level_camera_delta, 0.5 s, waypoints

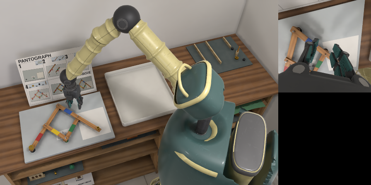R -353 1387 1034, 0 100 0, 99 0 -16, 46. Base. Camera 1497, 1 78 63, 100 -1 0

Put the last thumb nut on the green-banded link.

R501499501500500500500 B500500349
